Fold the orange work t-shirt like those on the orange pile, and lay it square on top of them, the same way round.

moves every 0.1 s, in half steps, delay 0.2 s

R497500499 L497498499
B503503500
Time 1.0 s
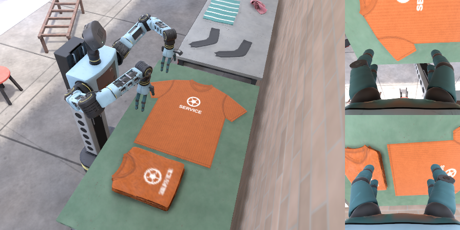C550 R470765497500600500539500592112t519434631i519566631m481566631r481434631e413723446 L501775589500600500461500408112t519566631i519434631m481434631r481566631e462738652

B509511502
B518521504
B526531505
B533538506
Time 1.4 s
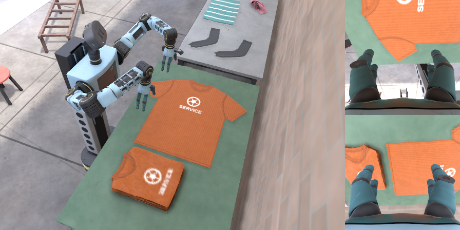C550 R474765499500600500538500592112t519434631i519566631m481566631r481434631e419723449 L505774591500600500462500408112t519566631i519434631m481434631r481566631e467738655

B537544507
B540546507
B540546507
B537544507
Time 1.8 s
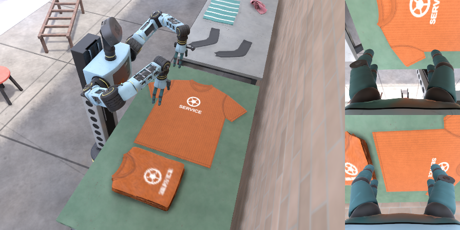C550 R498765513500600500536500593112t519434631i519566631m481566631r481434631e443723461 L527775606500600500464500407112t519566631i519434631m481434631r481566631e486738668

B532539506
B526531505
B519522503
B510511502
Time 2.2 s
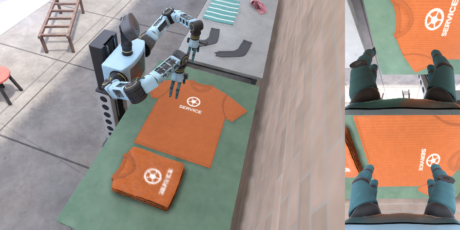C550 R519765526499600500535501594112t519434631i519566631m481566631r481434631e463723472 L546776619499600500465499406112t519566631i519434631m481434631r481566631e504738680

R492498493
hold
hold
hold
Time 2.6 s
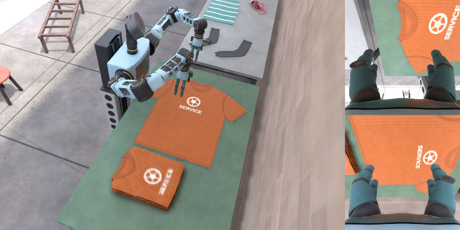C550 R521765526500600500534500594112t519434631i519566631m481566631r481434631e467723473 L548775620500600500466500406112t519566631i519434631m481434631r481566631e507738682

hold
hold
hold
hold
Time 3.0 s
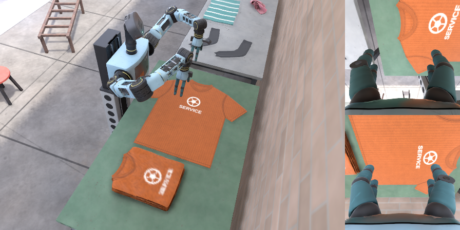C550 R522765527499600500534500594112t519434631i519566631m481566631r481434631e467723474 L549775621499600500466500406112t519566631i519434631m481434631r481566631e507738682

hold
hold
R499500498t500501500i500499500m500499500r500501500 Lt500499500i500501500m500501500r500499500
R499504494500504500500t500512500i500488500m500488500r500512500 L501502497500504500500t500488500i500512500m500512500r500488500
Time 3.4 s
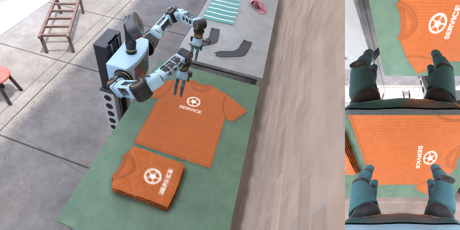C550 R521765527500600500534500594112t519434631i519566631m481566631r481434631e467723474 L549775620500600500466500406112t519566631i519434631m481434631r481566631e507738682

R501508486500508500500 L506506494500508500500t500488500
R504514475500514500500t500511499i500489499m500489499r500511499 L510510490500514500500t500489500i500511500m500511500r500489500e514504492
R506520466500518500500t500511499i500490499m500490499r500510499 L517516485500518500500t500489500i500511500m500511500r500489500
R510528457500524500500t500512500i500489500m500489500r500511500 L524522481500524500500t500489500i500511500m500511500r500489500
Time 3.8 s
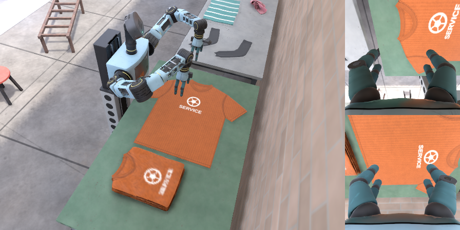C550 R522766525500600500538500593092t519446631i519554631m481554631r481446631e467724473 L550776620499600500462500407092t519554631i519445631m481445631r481555631e507738681

R512536449500530500500t500512500i500488500m500488500r500512500 L529528478499530498500t500489500i500511500m500511500r500489500
R518542439500536500500t500506500i500490500m500490500r500505500 L534532475499538498500t500496500i500510500m500510500r500490500
R518546432500542500500t500504500i500495500m500495500r500505500 L539536472499542498500t500496500i500504500m500504500r500496500
R520550426499544498500i500499500m500499500r500502500 L543540470499544498500t500496500i500504500m500504500r500496500
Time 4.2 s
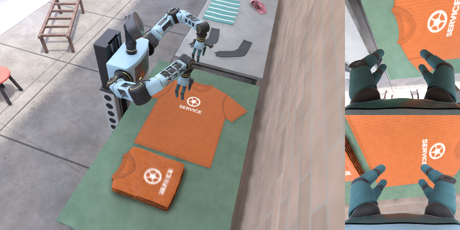C550 R524772517499600500552500586066t519460631i519542631m481542631r481457631e465726469 L555780617499600500448500414068t519542631i519458631m481458631r481542631e511738678

R520552423499546498500t500507500i500492500m500492500r500510500e484520477 L546542471499546498500t500492499i500511499m500511499r500489499
R522552422499546498500t500501500i500498500m500498500r500503500 L547542470499546498500t500498500i500502500m500502500r500498500
R520552423499546498500 L546540471499546498500t500501500
R520550423499546498500 L545540469499546498500i500497500m500497500r500503500
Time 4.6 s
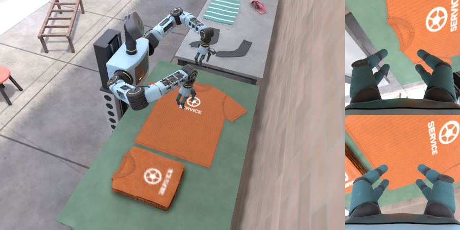C550 R528780505499600500572500570056t519465631i519536631m481536631r481463631e463730465 L562787612499600500428499430055t519536631i519465631m481465631r481535631e516737673

R520552423500546500500 L545542469501546497500
R522552422500546500500 L546542468499546498500e534498455
R523552424500546500500 L547542470499546498500
R521552425499546498500 L546542471499546498500
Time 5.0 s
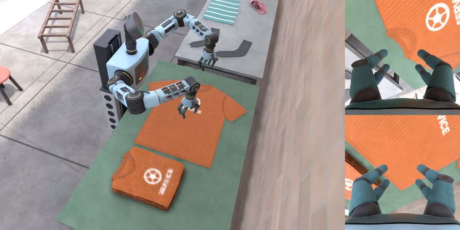C550 R532789493499600501587500549059t519462631i519538631m481538631r481462631e461735462 L570794607499600500413499451060t519538631i519462631m481462631r481538631e522737666

R521552425499546498500 L546542471499546498500
R520552423497546499500 L546540471499546498500
R521550425497546499500e512520500 L546540471499548498500
R521550425497546499500e513520502 L546542471499546498500
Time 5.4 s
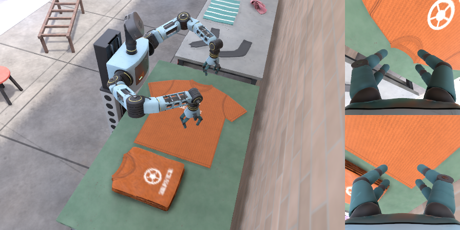C550 R536798480499600501597500524059t519462631i519538631m481538631r481462631e462739461 L578801602499600500403499475060t519538631i519462631m481462631r481538631e527738658

R521550425499546498500e515522503 L546542471499546498500
R520552423499546498500e518526503 L546542471499546498500
R521552425499546498500e522528506 L545540469498546497500
R519548429499542498500 L541538471499544498500
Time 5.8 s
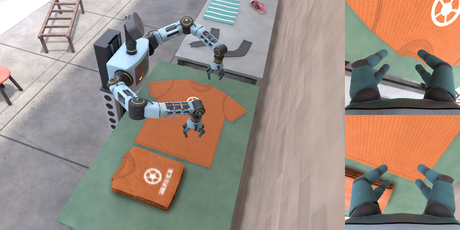C550 R540806468499600501600501498059t519462631i519538631m481538631r481462631e464742461 L586808597499600500400499501060t519538631i519462631m481462631r481538631e532742650

R519542438499538498500 L539534475499540498500
R516534447499532498500 L532528479501532497500
R513528458497526499500 L528524484501526497500
R509522467497520499500 L521518488499520498500
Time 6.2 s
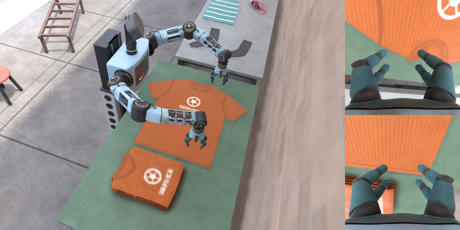C550 R543814457499600501597501476059t519462631i519538631m481538631r481462631e467747462 L593814593499600500403499524060t519538631i519462631m481462631r481538631e535746642

R505516476499516498500 L514512492499516498500
L506508494499510498500
R500504496
hold
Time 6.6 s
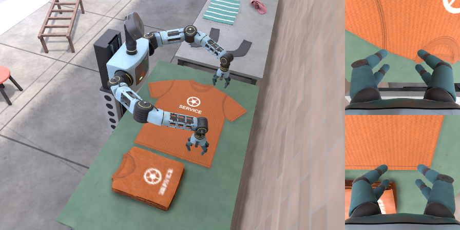C550 R545817452500600501594500466059t519462631i519538631m481538631r481462631e469749463 L596817591500600500406500534060t519538631i519462631m481462631r481538631e536749638

hold
R498498501
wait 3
R497496502 L497496502
R495496503
hold
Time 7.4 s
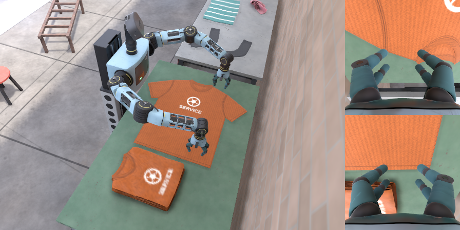C550 R545817452500600500594500465059t519462631i519538631m481538631r481462631e469749463 L596817591500600500406500535060t519538631i519462631m481462631r481538631e536749638

L497498502
hold
hold
R497512499 L497512502
R497526499 L495526503
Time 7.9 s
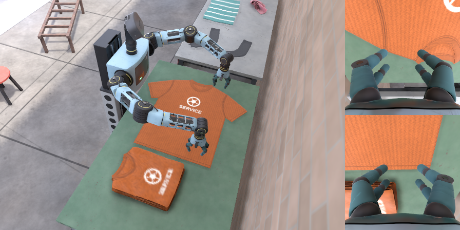C550 R544817452500600500594500465059t519462631i519538631m481538631r481462631e469749462 L596817591500600500406500535060t519538631i519462631m481462631r481538631e536749638

R497548499 L493548504e503516494
R496562498 L491564505
R496574498498500501500 L491574505
R495574499e517534509 L492574507
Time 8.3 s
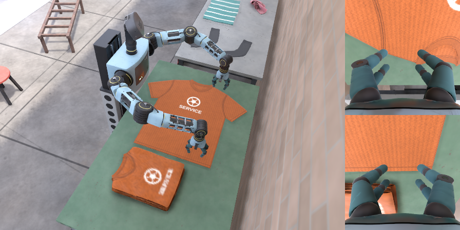C550 R544823451500600501594500465059t519462631i519538631m481538631r481462631e470752462 L595823591500600500406500535060t519538631i519462631m481462631r481538631e537751638

R495564499e512528509 L494566506
R496550500e512520509 L494550506
R496532500e508516507 L495530503
hold
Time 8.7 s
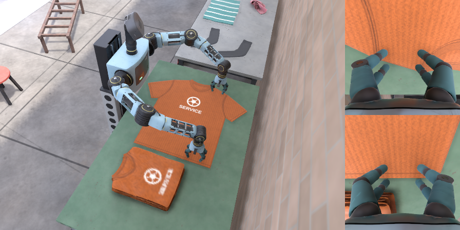C550 R544835451499600500594501465059t519462631i519538631m481538631r481462631e471757463 L595835592500600500406500535060t519538631i519462631m481462631r481538631e537756638

L496504500
hold
hold
hold
R498500501 L498500501
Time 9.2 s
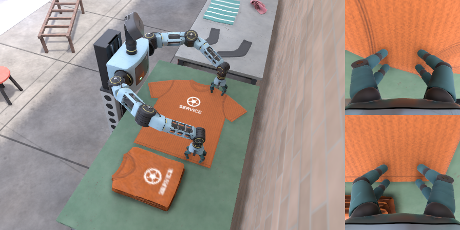C550 R544837451500600500594500465059t519462631i519538631m481538631r481462631e472758464 L594837592500600500406500535060t519538631i519462631m481462631r481538631e537756638

R498502501 L498502501
R498504501 L498504501
R497504502 L498506501
R497504502 L497506502
R497504502 L497506502
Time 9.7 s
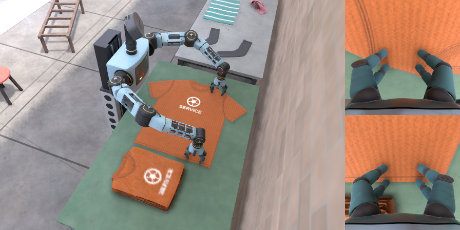C550 R544837451500600500594500465059t519462631i519538631m481538631r481462631e472758464 L594837592500600500406500535060t519538631i519462631m481462631r481538631e537757637

R497506499 L497506502
R498506501 L498506501
R498506501 L497506499
L497506499
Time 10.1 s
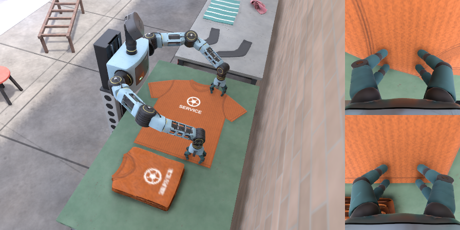C550 R544839451500600500594500465059t519462631i519538631m481538631r481462631e472759464 L594839592500600500406500535060t519538631i519462631m481462631r481538631e537758637

R498504501 L498506501
R498506501 L498506501
hold
R498504501
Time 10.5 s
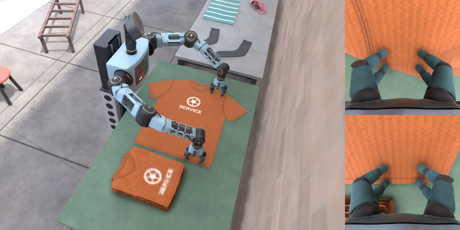C550 R544839451500600500594500465059t519462631i519538631m481538631r481462631e472759464 L594839592500600500406500535060t519538631i519462631m481462631r481538631e537758637

Rm500501500
Rt500499500i500501500
hold
Lr500501500
Rt500505500i500495500m500495500r500505500 Lt500495500i500505500m500505500r500495500
hold
Rt500505500i500495500m500495500 L498504501m500505500
Rt500505500i500495500m500495500r500505500 Lt500495500i500505500m500505500r500495500
Rt500505500i500495500m500495500r500505500 Lt500495500i500505500m500505500r500495500
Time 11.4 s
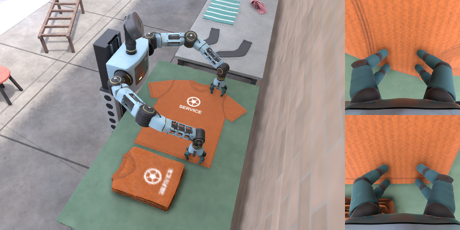C550 R544839451500600500594500465054t519465631i519535631m481535631r481465631e472759464 L594839592500600500406500535055t519535631i519464631m481465631r481535631e537758637

R498506501t500505500i500495500m500495500r500505500 Lt500495500i500505500m500505500r500495500
Rt500505500i500495500m500495500r500505500 Lt500495500i500505500m500505500r500495500
R498504501t500505500i500495500m500495500r500505500 Lt500495500i500505500m500505500r500495500
Rt500505500i500495500m500495500r500505500 L500504500t500495500i500505500m500505500r500495500
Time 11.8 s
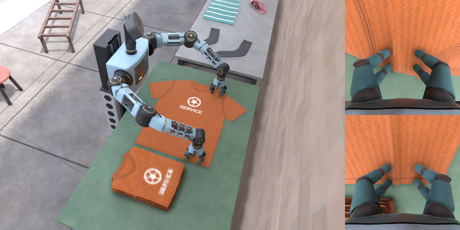C550 R544839451500600500594500465045t519470631i519531631m481531631r481469631e472759464 L594839592500600500406500535047t519531631i519468631m481469631r481531631e537758637

Rt500505500i500495500m500495500r500505500 Lt500495500i500505500m500505500r500495500
Rt500505500i500495500m500495500r500505500 Lt500495500i500505500m500506500r500495500
Rt500505500i500495500m500495500r500505500 Lt500495500i500502500m500506500r500495500
Rt500505500i500495500m500495500r500505500 Lt500495500i500499500m500506500r500495500
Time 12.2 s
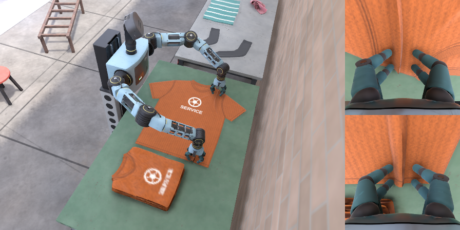C550 R544839451500600500594500465036t519475631i519527631m481526631r481473631e472759464 L594839592500600500406500535038t519526631i519472631m481474631r481527631e537758637

Rt500505500i500495500m500495500r500505500 Lt500495500m500506500r500495500
Rt500505500i500495500m500495500r500505500 Lt500495500m500506500r500495500
R497506499t500505500i500495500m500495500r500505500 Lt500495500m500506500r500495500
Rt500505500i500495500m500496500r500505500 Lt500494500m500506500r500495500
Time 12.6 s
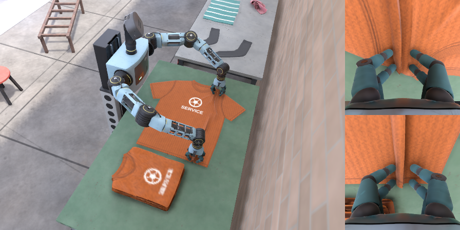C550 R544839451500600500594500465026t519480631i519522631m481521631r481478631e472759464 L594839592500600500406500535033t519521631i519473631m481480631r481522631e537758637

Rt500505500i500495500m500496500r500505500 Lt500494500m500506500r500495500
R498504501t500505500i500495500m500496500r500505500 Lt500494500m500506500r500495500
Rt500505500i500495500m500496500r500505500 Lt500494499m500507499r500495500
Rt500505500i500495500m500496500r500505500 Lt500494500m500507499r500495500
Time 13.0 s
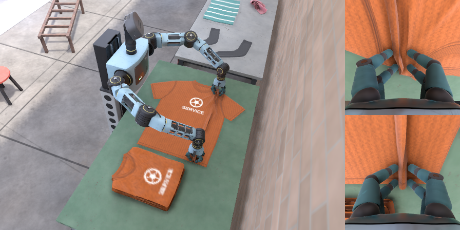C550 R544839451500600500594500465015t519486631i519517631m481516631r481484631e472759464 L594839592500600500406500535027t519515631i519473631m481485632r481516631e537758637

Rt500506500i500495500m500496500r500505500 Lt500495500m500507499r500495500
R497506499t500506500i500495500m500496500r500505500 Lt500495500r500495500
Rt500506500i500494500m500496500r500505500 Lt500494500m500506500r500495500
Rt500506499i500494499m500495500r500505500 Lt500494500m500502499r500494500
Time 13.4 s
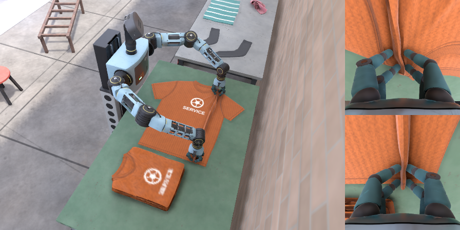C550 R544839451500600500594500465005t519492631i519513631m481512631r481489631e472759464 L594839592500600500406500535020t519509631i519473631m481489632r481512631e537758637

R499506498t500501499i500498499m500495500r500505500 Lt500494500r500494500
R499506498m500494500r500506500 Lt500495500r500495499
Rm500495499r500505499 L500504500t500489494i500518495m500522490r500481490
R498506501t500514494i500480491m500481491r500519490 Lt500479486i500536485m500537477r500466477
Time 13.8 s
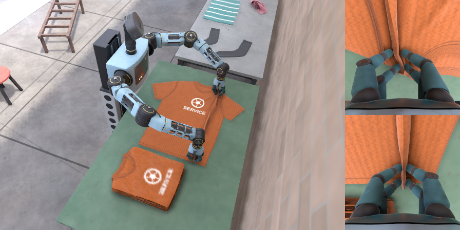C550 R544839451500600500594500465003t519493632i519512632m481511632r481491632e472759464 L594839592500600500406500535014t519503632i519473631m481488632r481509632e537758637

Rt500524486i500466478m500467477r500534476 L500504500t500474479i500544474m500546463r500458464
R497504499t500531478i500457466m500458464r500542463 Lt500477482i500539476m500545464r500458465
Rm500459465
Rr500541465
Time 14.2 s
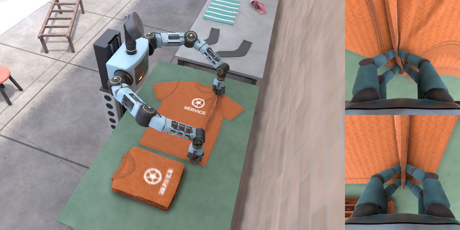C550 R544839451500600500594500465000t519494631i519510631m481509631r481493632e472759464 L594839592500600500406500535001t518498629i519481629m481490632r481507631e537758637

hold
R498506501
L498506501
R497504499
L498504501
hold
R498506501
hold
L498506501
R497504499
L498504501
hold
R497506499
L498506501
hold
L498504501
R498504501
hold
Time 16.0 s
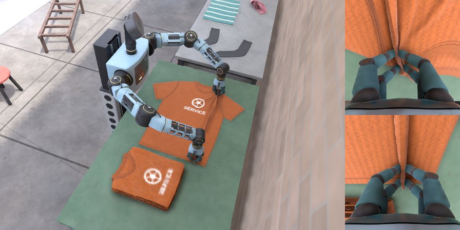C550 R544839451500600500594500465000t519494631i519510631m481509631r481493631e472759464 L594839592500600500406500535001t518498629i519481629m481490632r481507631e537758637

R497506499
L498506501
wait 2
R497498499 L498498501
R497488499499500498500 L499488503497500499500
R497476499 L501476502
R497460499500500496500 L499460503498500497500
R496444500499500494500 L499446503497500495500
R494434501498500492500 L499434503498500492500
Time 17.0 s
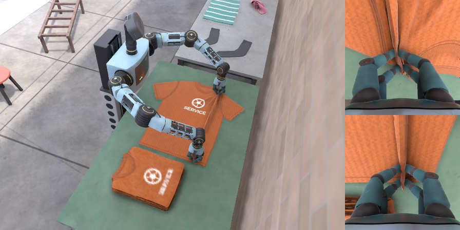C550 R544836451501600499594499465000t519494631i519510631m481509631r481493631e471757463 L595836592501600499406501535001t518498629i519481629m481490632r481507631e537756639

R496422500496500489500 L503424501496500489500t500477482
R496414500495500487500e468458484 L505414501495500487500e491456521
R497408499495500484500e466456485 L507408500494500485500
R497406499495500484500 L507406500493498483500
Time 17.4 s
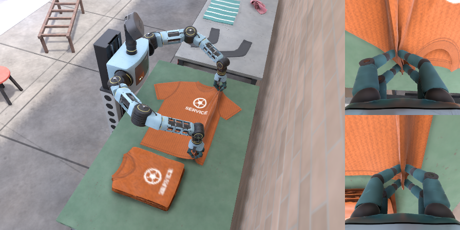C550 R544824451507600497594493466000t519494631i519510631m481509631r481493631e465751460 L595824592507600497407507535001t518498629i519481629m481490632r481507631e536751643

R502406499494500482500 L509406499492498482500
R506406499493500481500 L512406497493500481500
R511408496491502477500 L514406496492500479500
R515408494490500476500 L516408495490500476500
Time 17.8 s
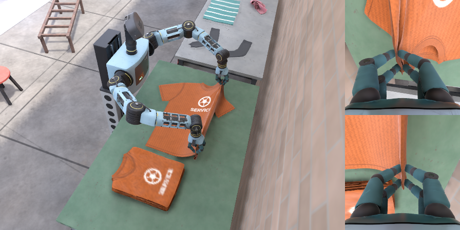C550 R544809450517598494592482466000t519494631i519510631m481509631r481493631e459745457 L597809592517598493408518534001t518497629i519480629m481490632r481507631e533744648

R519408493491500473500t500530479e475474496 L518408494489500474500
R519408493491500473500e478472499 L519408493490500471500
R521414492491500473500 L519414493490500471500
R521424492489500474500 L519424493491500473500
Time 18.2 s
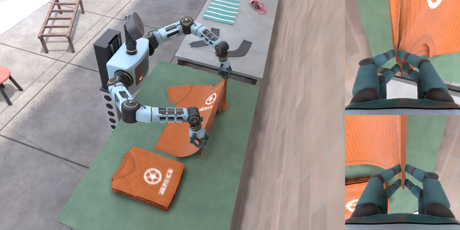C550 R548794449531595489589467467000t519494631i519510631m481509631r481493631e454741456 L601794591530595488411533533001t518497628i519480630m481489632r481507631e530739652

R519436493490500476500m500459466 L518436494491500477500e489482509
R518446494492500479500 L516446495492500479500e491486508
R514458496494500482500 L511458496493498483500m500546463e493488504
R510468497495500487500 L508468498495500487500
